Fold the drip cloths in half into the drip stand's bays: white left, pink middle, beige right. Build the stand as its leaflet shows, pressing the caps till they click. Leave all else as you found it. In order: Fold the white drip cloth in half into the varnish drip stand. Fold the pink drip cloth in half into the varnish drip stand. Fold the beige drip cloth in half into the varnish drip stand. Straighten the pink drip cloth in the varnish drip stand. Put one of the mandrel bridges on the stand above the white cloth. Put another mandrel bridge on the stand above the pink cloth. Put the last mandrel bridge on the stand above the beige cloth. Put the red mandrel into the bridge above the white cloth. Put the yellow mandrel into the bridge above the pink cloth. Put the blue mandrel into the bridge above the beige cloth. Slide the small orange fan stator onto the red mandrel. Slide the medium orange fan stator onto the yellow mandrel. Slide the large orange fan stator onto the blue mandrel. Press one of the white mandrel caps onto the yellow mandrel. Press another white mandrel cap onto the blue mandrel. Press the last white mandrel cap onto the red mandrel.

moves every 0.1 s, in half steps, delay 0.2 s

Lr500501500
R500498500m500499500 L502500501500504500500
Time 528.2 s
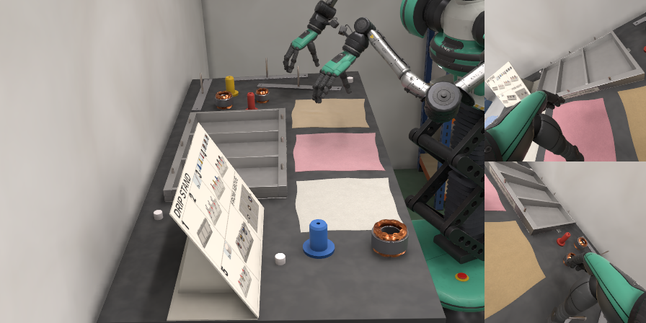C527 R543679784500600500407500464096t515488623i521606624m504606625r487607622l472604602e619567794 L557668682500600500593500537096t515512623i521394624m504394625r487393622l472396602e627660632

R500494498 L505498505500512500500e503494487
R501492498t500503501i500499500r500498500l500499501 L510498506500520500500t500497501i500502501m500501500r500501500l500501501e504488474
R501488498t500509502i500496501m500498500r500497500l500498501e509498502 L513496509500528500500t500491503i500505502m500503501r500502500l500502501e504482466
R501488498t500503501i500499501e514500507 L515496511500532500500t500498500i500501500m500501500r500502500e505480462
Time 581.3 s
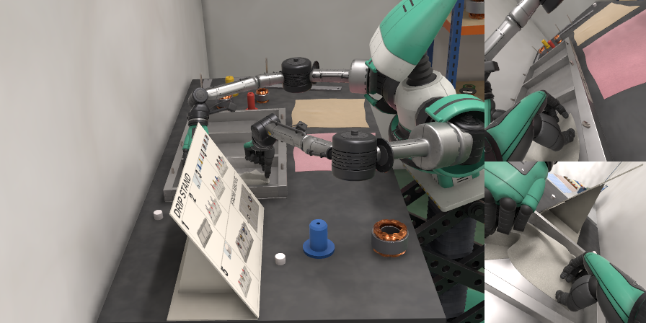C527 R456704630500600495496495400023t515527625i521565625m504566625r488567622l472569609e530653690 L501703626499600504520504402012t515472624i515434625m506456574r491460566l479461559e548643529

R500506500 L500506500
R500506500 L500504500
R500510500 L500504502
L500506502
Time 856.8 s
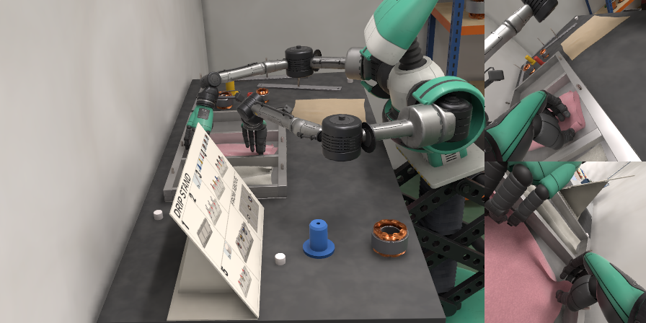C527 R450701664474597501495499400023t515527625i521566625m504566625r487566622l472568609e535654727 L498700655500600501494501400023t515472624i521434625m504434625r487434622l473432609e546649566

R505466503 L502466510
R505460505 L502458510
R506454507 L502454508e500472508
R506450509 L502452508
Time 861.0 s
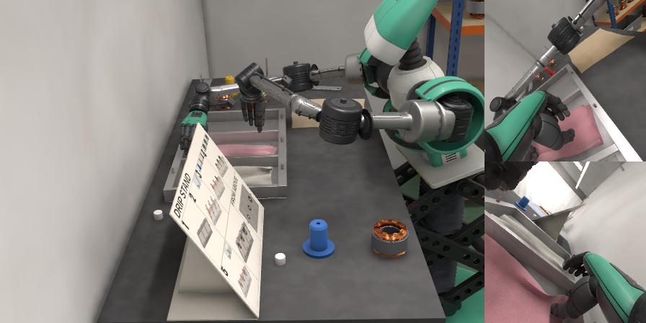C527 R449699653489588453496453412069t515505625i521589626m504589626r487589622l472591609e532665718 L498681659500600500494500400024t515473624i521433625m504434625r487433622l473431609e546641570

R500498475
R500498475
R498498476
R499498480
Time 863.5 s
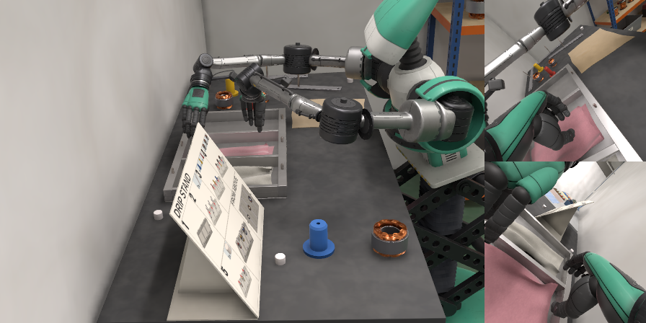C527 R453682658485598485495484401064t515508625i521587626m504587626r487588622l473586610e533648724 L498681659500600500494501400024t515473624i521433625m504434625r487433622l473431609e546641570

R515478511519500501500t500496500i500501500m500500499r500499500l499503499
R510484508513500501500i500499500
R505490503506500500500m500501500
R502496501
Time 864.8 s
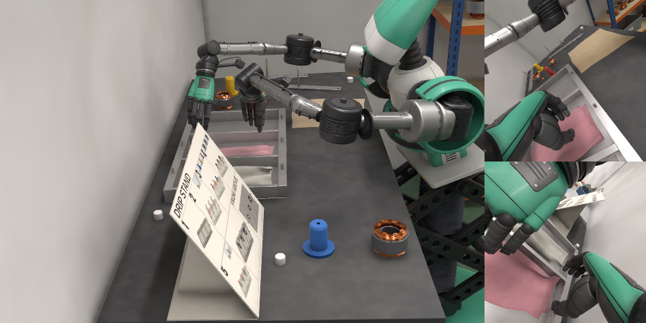C527 R456676662483599501496500400061t515509625i521585626m504586625r487586622l473584610e534643726 L498681659500600500494500400024t515473624i521433625m504434625r487433622l473431609e546640570

R500506500t500502500r500498500l499502499
R496514499500500498500t500508500i500496500m500498500r500495500l499499499
R494522500497500497500t500504500m500495500r500496500l499502499
R492526500497500497500t500508500i500496500m500497500r500495500l499498498
R490528502497500497500t500501500i500499500r500498500l499505498
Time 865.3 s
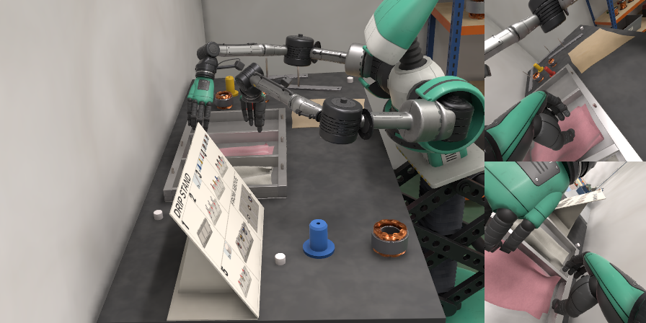C527 R456679662484599500496499400054t515514625i521582626m504583625r487582622l473581611e534645725 L498681659500600500494500400024t515473624i521433625m504434625r487433622l473431609e546640570

R492530502497500497500t500504500i500495500m500495500r500495500l500501498
R494530501497500497500r500495500l500499499
R494530501497500497500t500504500i500495500m500495500r500495500l500494500e496508493
R494530501497500495500t500504500i500494500m500495500r500495500
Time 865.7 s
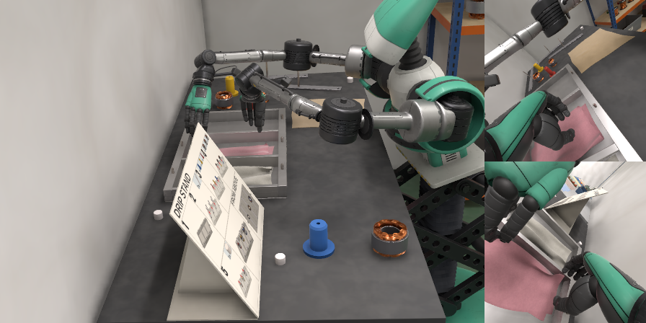C527 R454686662487599498496497400045t515518625i521577626m504578625r487577622l473583609e533648723 L498681659500600500494500400024t515473624i521433625m504434625r487433622l473431609e546640570

R494528501497500497500t500504500i500494500m500495500r500495500l500495500
R496530501497500497500t500504500i500495500m500495500r500496500l500496500
R496530501497500497500t500504500i500496500m500495500r500496500l500496500
R498530500t500506499i500496499m500499500l500495500
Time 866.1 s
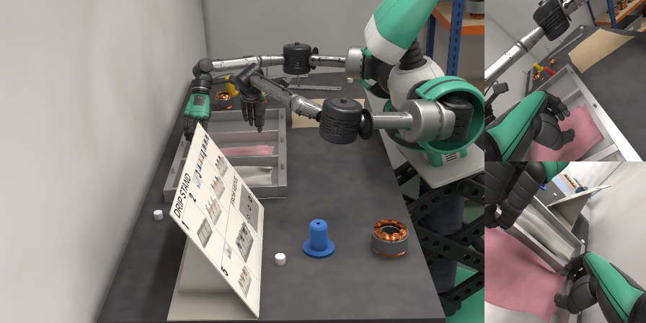C527 R453692662490599495495495400034t515522625i521571626m504572625r487571622l472576609e532651721 L498681659500600500494500400024t515473624i521433625m504434625r487433622l473431609e546640570

R498532499t501513497i500492498m500497499r500498500l500495500
R498530499t500501500i500499500m500499500
R498528500t500504499i500498500m500498500r500499500l500497500
R500524500t499496501i500502501
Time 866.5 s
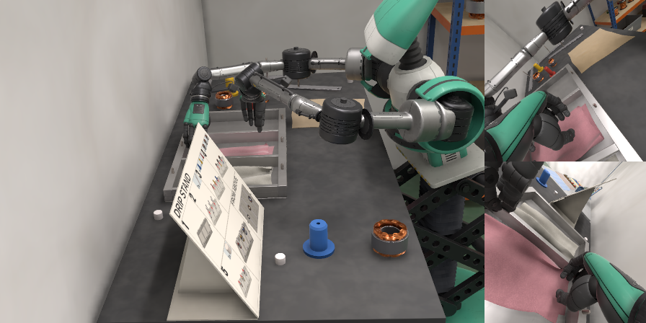C527 R452698662491599494496494400020t516532623i521564624m504569625r487568622l472571609e532653720 L498681659500600500494500400024t515473624i521433625m504434625r487433622l473431609e546640570

R500518500t500501500i500499500
Rt500497501i500501500m500498500
Ri500501500
hold
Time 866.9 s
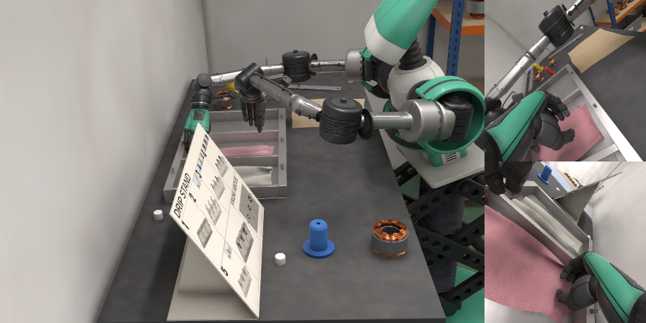C527 R452703662491599495495494400021t515530624i521565625m504568625r487567622l472569609e532656720 L498681659500600500494500400024t515473624i521433625m504434625r487433622l473431609e546640570

hold
R500502500
R500506500
R502506500
R500504500
R500504500t500499500
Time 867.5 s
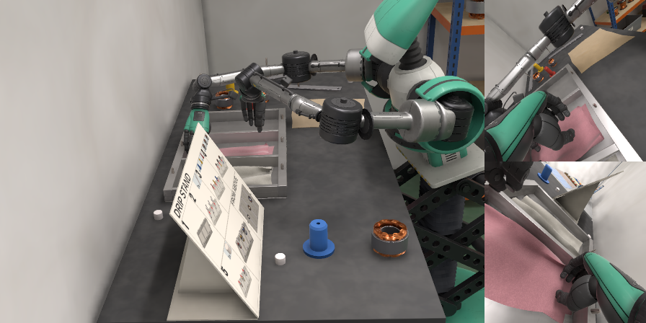C527 R452704662491599495495494400023t515528624i521566625m504566625r487567622l472569609e532656720 L498681659500600500494500400024t515473624i521433625m504434625r487433622l473431609e546640570

hold
hold
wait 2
R501504504t499499500
R500504508t499498500
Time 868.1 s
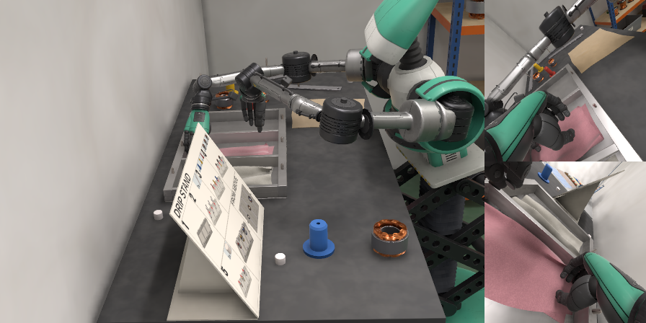C527 R452704662491599495495494400023t515528624i521566625m504566625r487567622l472569609e532656719 L498681659500600500494500400024t515473624i521433625m504434625r487433622l473431609e546640570

R501504512
R502504516t500497501
R501504518
R501504518t501497501
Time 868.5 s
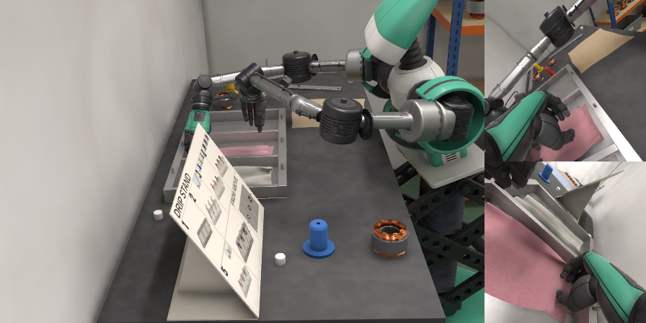C527 R452704664491599495495494400022t514529624i521566625m504566625r487567622l472569609e532657721 L498681659500600501494501400024t515473624i521433625m504434625r487433622l473431609e546640570

R502506516t501496501
R502506514
R502506514
R501506512
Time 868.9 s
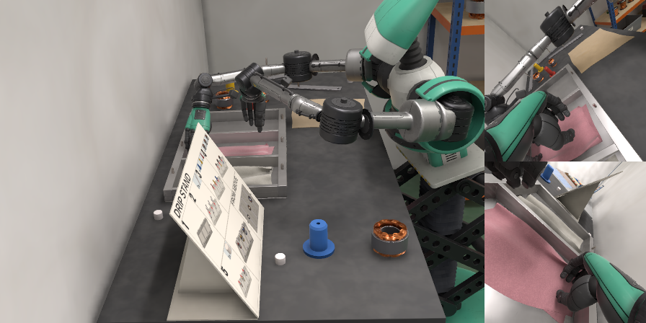C527 R452704667491599494495494400022t514529624i521566625m504566625r487567622l472569609e533657722 L498681659500600501494501400024t515473624i521433625m504434625r487433622l473431609e546640570

R502506508t501495501 L500500500
R501506504t501493501i500502500m500502500r500502500l500502500
R500506500t501492501
R500506498t502490501i500504500m500504500r500503500l500504500
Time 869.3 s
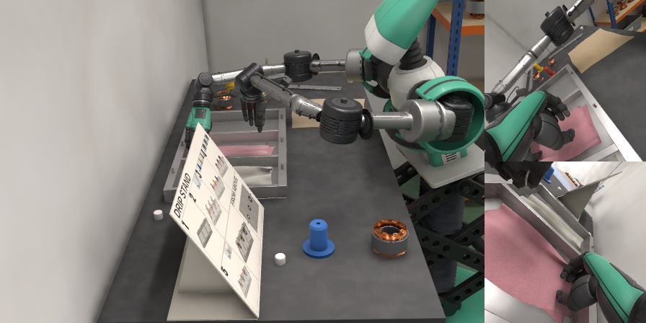C527 R452704669491599495495494400024t514528624i521567625m504567625r487568622l472569609e533657723 L499681659500600501494501400024t515473624i521433625m504434625r487433622l473431609e546640570

R500506498
R501506498t502490500i500504500m500504500r500504500l500504500
R501506498t501491500
R499506496t501491500i500504500m500504500r500504500l500504500
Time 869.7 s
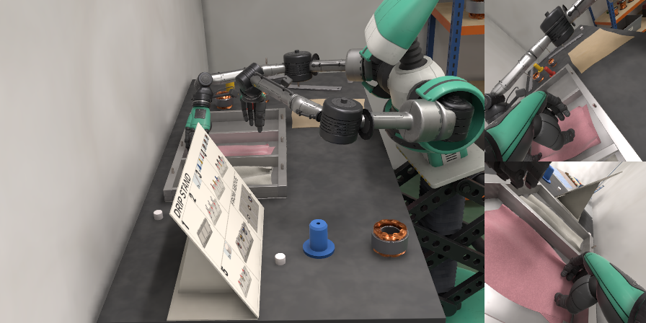C527 R452704668491599495495494400033t515522625i521570625m504570625r487571622l472573609e533657723 L499681659500600501494501400024t515473624i521433625m504434625r487433622l473431609e546640570

R499506496
R501506498t501492500i500504500m500504500r500504500l501504500
R501506498t501494500
R500504498t501493500i500504500m500504500r500504500l500504500
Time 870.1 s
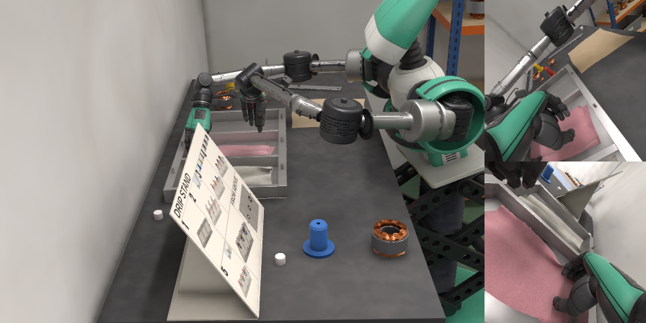C527 R452704667491599495495494400045t515514624i521575625m504575625r487576622l472577609e533657722 L499681659500600501494501400024t515473624i521433625m504434625r487433622l473431609e546640570

R499504496m500504500
R501506496t501493500i500505500m500506500r500504500l500504500
R501506496t500495500i500505500m500503500
R499506496t500494500i500505500m500503500r500504500l500504500
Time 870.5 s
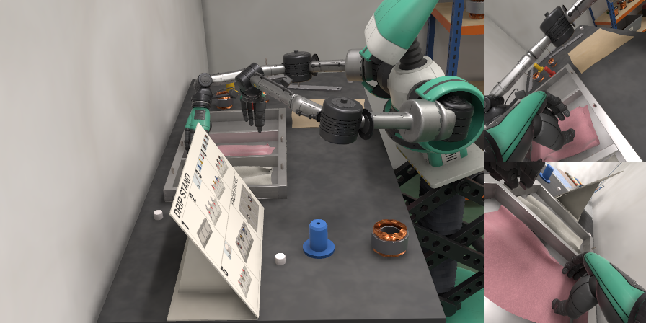C527 R452704666491599495495494400054t516510624i521579625m504580625r487580622l472582609e532657722 L498681659500600501494501400024t515473624i521433625m504434625r487433622l473431609e546640570

R499504496i500503500
R501504496t500495500i500503500m500504500r500504500l500503500
R501506496
Rt500495500i500504500m500504500r500504500l501501500
